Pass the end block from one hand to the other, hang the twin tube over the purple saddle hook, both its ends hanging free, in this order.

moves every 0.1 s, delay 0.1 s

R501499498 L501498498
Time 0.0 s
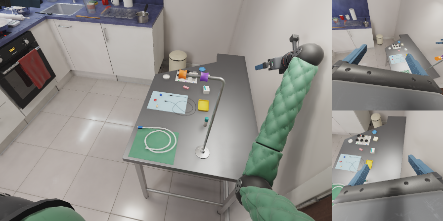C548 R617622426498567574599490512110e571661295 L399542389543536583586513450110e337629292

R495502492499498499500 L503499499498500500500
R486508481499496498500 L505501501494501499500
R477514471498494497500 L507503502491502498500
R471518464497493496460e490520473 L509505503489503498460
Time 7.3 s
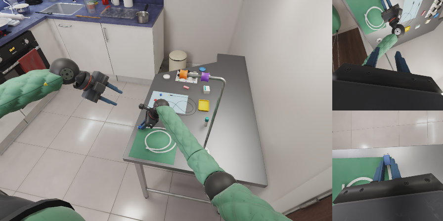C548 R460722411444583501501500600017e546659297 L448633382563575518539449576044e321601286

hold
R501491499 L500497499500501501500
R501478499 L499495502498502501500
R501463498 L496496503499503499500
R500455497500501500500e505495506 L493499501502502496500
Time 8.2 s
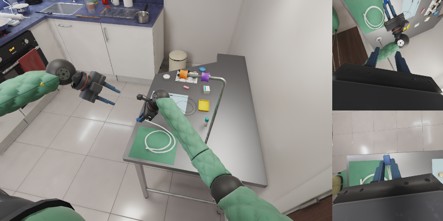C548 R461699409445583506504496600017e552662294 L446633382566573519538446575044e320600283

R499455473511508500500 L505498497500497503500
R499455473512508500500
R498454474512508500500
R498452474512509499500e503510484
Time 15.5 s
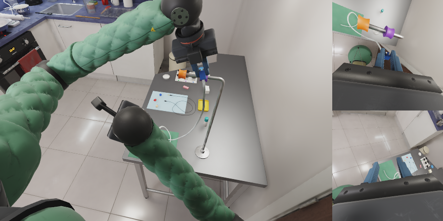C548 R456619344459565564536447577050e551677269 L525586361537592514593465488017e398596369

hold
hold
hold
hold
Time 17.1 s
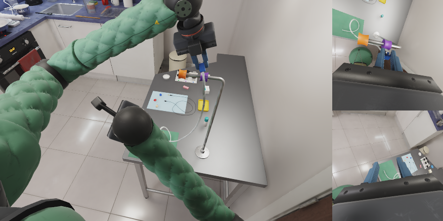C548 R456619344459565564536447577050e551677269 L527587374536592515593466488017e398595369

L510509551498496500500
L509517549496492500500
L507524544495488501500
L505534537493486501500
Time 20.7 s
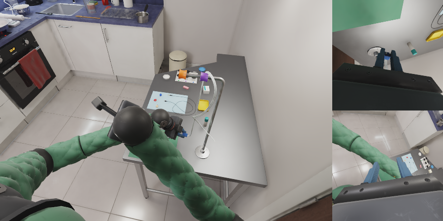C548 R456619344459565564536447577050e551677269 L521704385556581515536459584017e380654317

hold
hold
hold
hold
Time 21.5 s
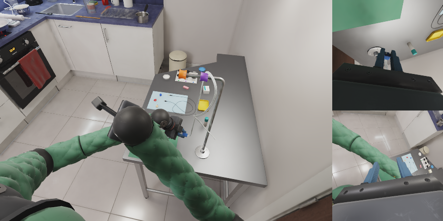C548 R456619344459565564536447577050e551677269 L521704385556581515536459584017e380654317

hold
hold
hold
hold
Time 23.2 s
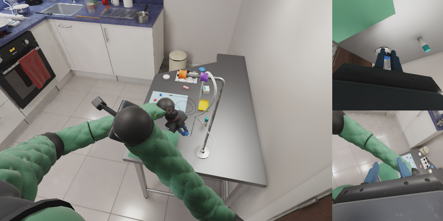C548 R456619344459565564536447577050e551677269 L524704387548587489568471567017e387647330

L506498502496523508500
L507498501496523507500
L507499501495523507500
L507499501495522508500
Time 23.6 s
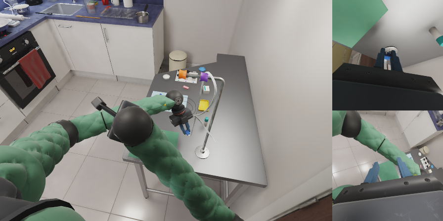C548 R456619344459565564536447577050e551677269 L526704389531590470589483542017e398643341

L507499500496523508500
L507499499496523507500
L507500499495523507500
L507500498496522508500
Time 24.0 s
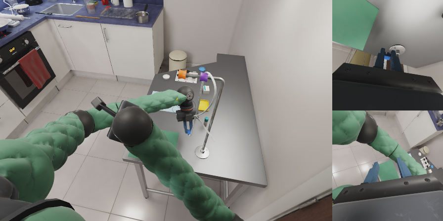C548 R456619344459565564536447577050e551677269 L528704389510589456599495511017e412638350

L507500498496521507500
L506500498497519506500
L505499498497516505500
L503499498499509503500
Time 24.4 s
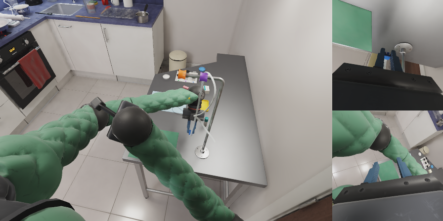C548 R456619343459565564536447577050e550677269 L530705389488587451598504483017e426634356

hold
hold
L501498499500500500500
hold
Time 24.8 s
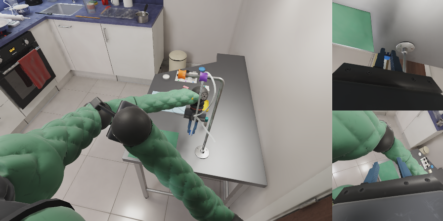C548 R455619343459565564536447577050e550677269 L531705388484586451597505477017e429633357

L501499499500500500540
L501499498500500500540
L501498498500500500540
L501498498501500500540
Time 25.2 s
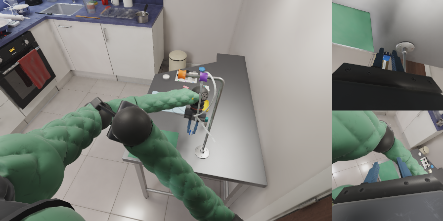C548 R456619343459565564536447577050e550677269 L531705388484586451597505477034e430633357

L500498499501500500526
hold
hold
hold
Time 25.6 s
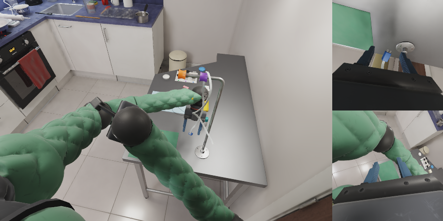C548 R455619343459565564536447577050e550677269 L531705388484586452597505477070e430633357

L501497500
L503488505
L503477512e509482513
L498469521e506471520
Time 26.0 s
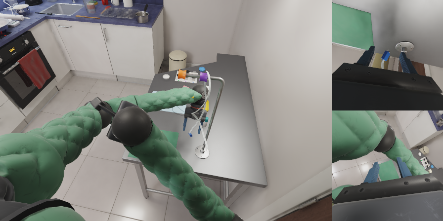C548 R456619343459565564536447577050e550677269 L531702390484586452597505477070e430632358

L490467528e502470519
L485468531e500466520
L483471530e499469517
L485475526
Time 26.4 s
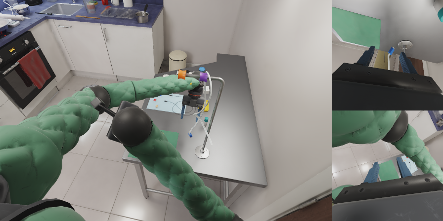C548 R455619343459565564536447577050e550677269 L527690402484586452597505477070e428620365

L489481519
L494488510
hold
hold
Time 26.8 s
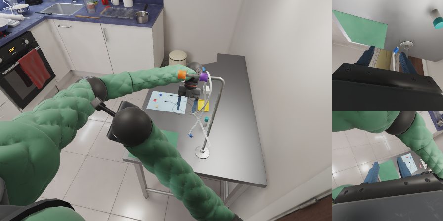C548 R456619343459565564536447577050e550677268 L523683409484586452597505477070e427613368

hold
hold
hold
hold
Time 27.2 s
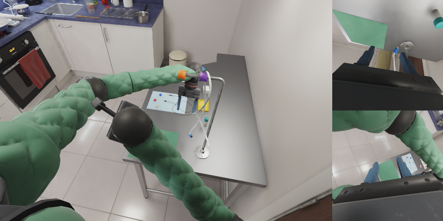C548 R456619343459565564536447577050e550677269 L523683409484586452597505477070e426613368

hold
L501498499
L501498499500500500462
L503490497502499500500
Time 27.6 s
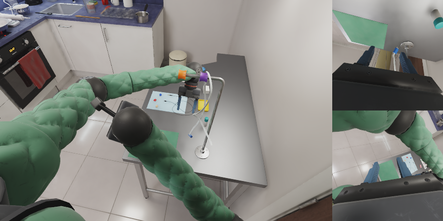C548 R456619343459565564536447577050e550677269 L523684409484586452597505477070e427613368

L505476495506496500500
L508461494510494499500
L510451494511494497500
L511445494512495496500
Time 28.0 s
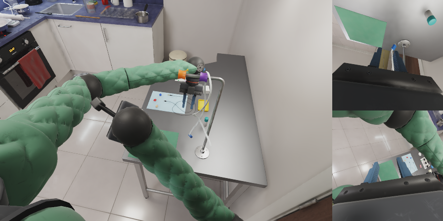C548 R456619343459565564536448577050e550677268 L525673407488591459598506484032e422610369

L512445494512495495500
L513443495512496494500
L512444495512496494500
L512444494512496494500
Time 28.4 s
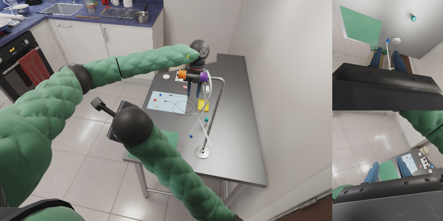C548 R456619343459565564536447577050e550677269 L530650406497597476600500490032e416601371

L512443492513496494500
L511443491513497493500
L511442490513497493500
L510443489513497493500
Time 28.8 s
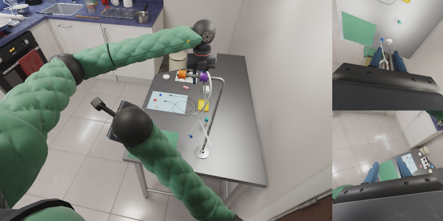C548 R456619343459565564536448577050e550677269 L534627403507600494600492495032e411593373

L510444487514496494500
L509445484515496494500
L508446481515496494500
L506449476516496495500
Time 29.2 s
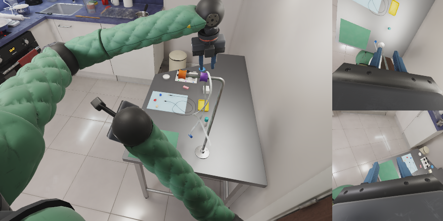C548 R456619343459565564536448577050e550677269 L538604398516597516599484498032e409584375

L503453471517495496500
L500461464519495497500
L497472458519495499500
L495486453518495501500e505478504
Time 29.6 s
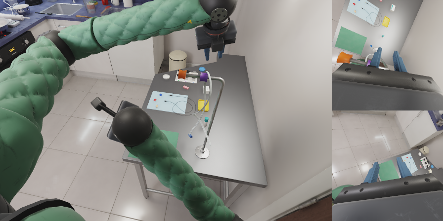C548 R456619343459565564536447577050e550677269 L538587386520589541598479500032e409575377

L493499451516496503500e504458505
L492508457513497504500e503447504
Re500500503 L492511466509498504500e504452503
L495507477506498503500e503467502
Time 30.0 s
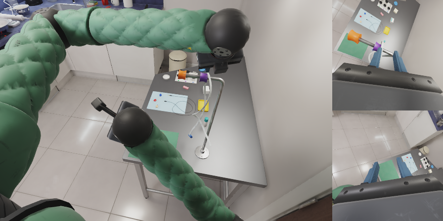C548 R456620344460566564536448577050e551678269 L535588368514578561598482501032e412561379

L498505489e501488500
hold
hold
hold
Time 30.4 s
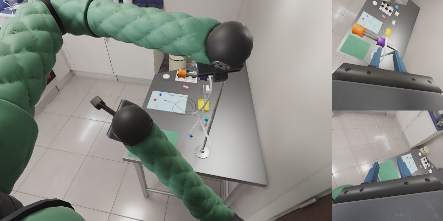C548 R456618344459565564536448577050e550677270 L534588365512576563599484502032e414549380

hold
hold
L502498496
hold
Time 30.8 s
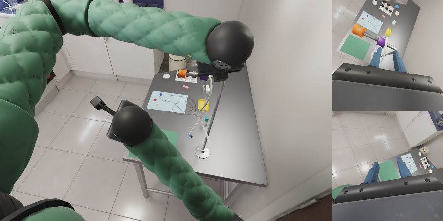C548 R456618344459565564536447577050e550677270 L534588364512577563599484502032e415549380

L502499498
hold
hold
L499505501500499499492
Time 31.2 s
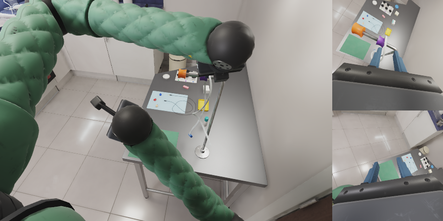C548 R456618344459565564536447577050e550677270 L534588364512577563599484502032e415549380

L498510503499499498500
L498512505499499498500
L499510505500499499500
L501509505
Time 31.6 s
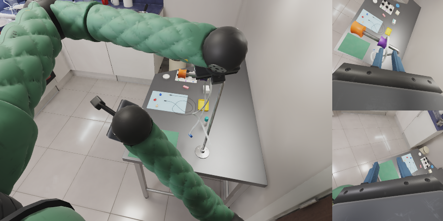C548 R456618344459565564536447577050e550677270 L533592366512577563598482503024e412553380

L502507504
L502503501
hold
hold
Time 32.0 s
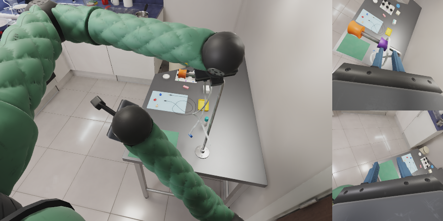C548 R456618344459565564536447577050e550677269 L533595368512577563598482504024e412555379

L501499498500500499482
hold
hold
hold
hold
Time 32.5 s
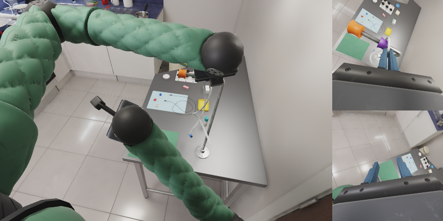C548 R456618344459565564536447577050e550677270 L534595368513577563598481504005e411555379

hold
L500497498
L500495499
L498495499
L496496499
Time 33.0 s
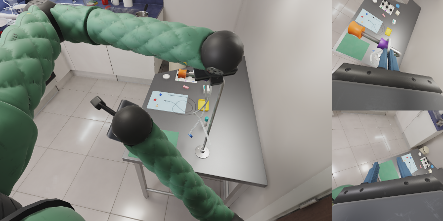C548 R456618344459565564536447577050e550677270 L533595368513577563598481504005e411555379

L495497499
L496498499
L497500499
L498502499
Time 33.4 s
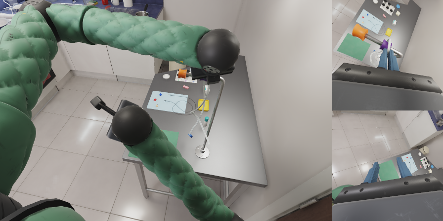C548 R456618344459565564536447577050e550677270 L531594369513577563598481504005e409555379

L500503499
L501501498
L501499498
hold
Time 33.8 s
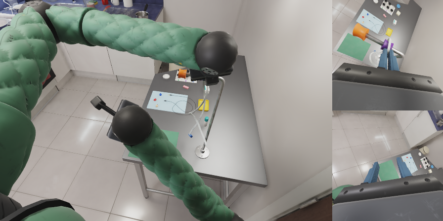C548 R456618344459565564536448577050e550677269 L531595369513577563598481504005e408556378

hold
hold
hold
L500498499
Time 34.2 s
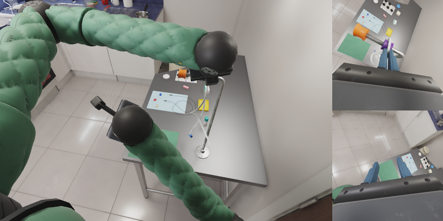C548 R456618344459565564536447577050e550677270 L530595369513577563598481504005e408555378

hold
hold
hold
hold
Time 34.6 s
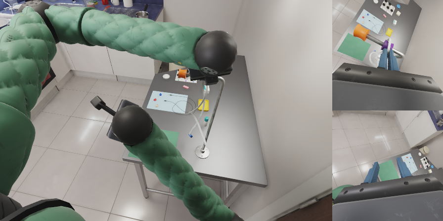C548 R456618344459565564536447577050e550677269 L530595369513577563598481504005e407555378

hold
hold
hold
hold
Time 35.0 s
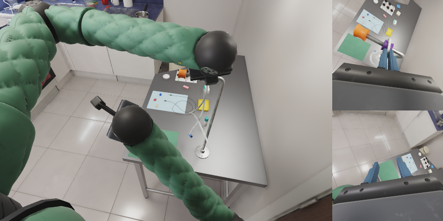C548 R456618344459565564536447577050e550677269 L530595369513577563598481504005e407555378

hold
hold
hold
hold
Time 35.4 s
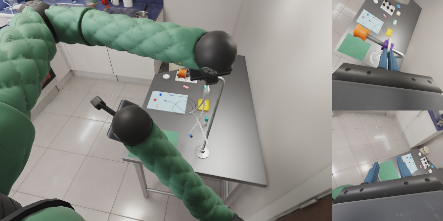C548 R456618344459565564536447577050e550677269 L530595369513577563598481504005e407555378

hold
hold
hold
hold
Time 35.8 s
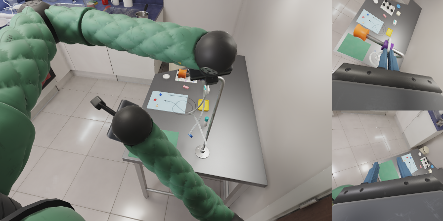C548 R456618344459565564536447577050e550677269 L530595369513577563598481504005e407555378

hold
hold
hold
hold
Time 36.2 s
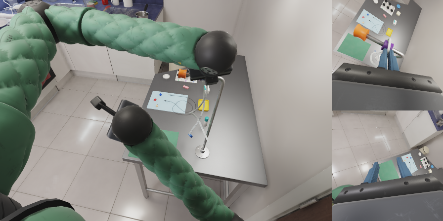C548 R456618344459565564536447577050e550677269 L530595369513577563598481504005e407555378

hold
hold
hold
hold
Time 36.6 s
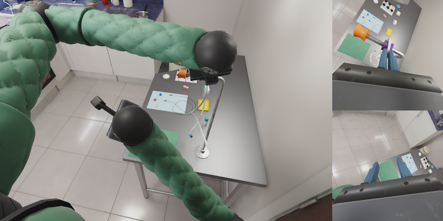C548 R456618344459565564536447577050e550677269 L530595369513577563598481504005e407555378

hold
L501499498500500500517
hold
hold
hold
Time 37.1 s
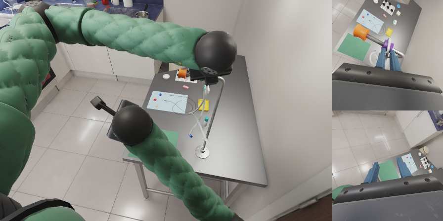C548 R456618344459565564536447577050e550677269 L530595369513577563598481504022e407556378

L501497497e497497499
L500490492
L498481489499500501518
L495471490497500501500
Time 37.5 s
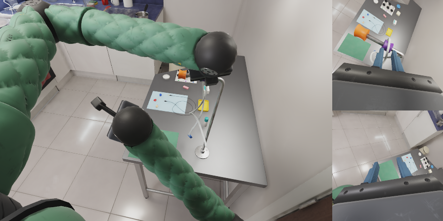C548 R456619344459565564536447577050e551677269 L530595368513577563598481504022e408555378

L493461496494500501500
L490454501492500502500e484477494
L490454504491500502500e484474493
L492461504492500502500e484472493
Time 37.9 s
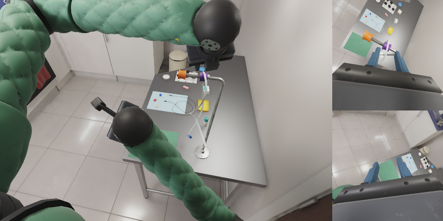C548 R456619344459565564536447577050e550678269 L527583366512581558598482505040e404547377

L494468503494500501500e485470492
L498483500e491481494
L500493498499500500500
hold
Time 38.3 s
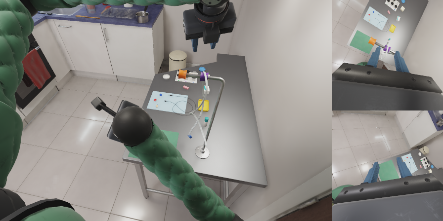C548 R456619344459565564536447577050e551677269 L524568368510586550599485506040e400534375

L501499499
hold
hold
hold
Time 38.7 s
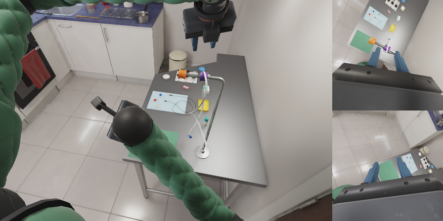C548 R456619344459565564536448577050e550677269 L524568369510586549599485506040e400534374

hold
hold
hold
hold
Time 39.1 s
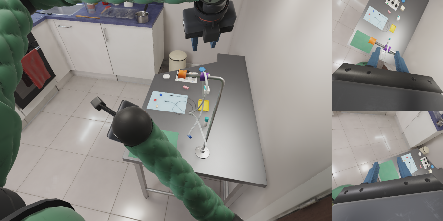C548 R456619344459565564536447577050e551677269 L524568368510586549599485506040e400534375

hold
hold
hold
hold
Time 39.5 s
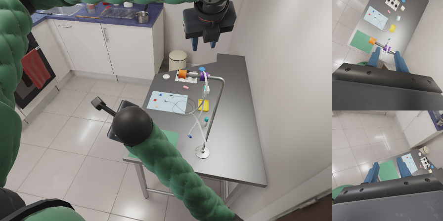C548 R456619344459565564536447577050e550677269 L524568368510586549599485506040e400534375

done
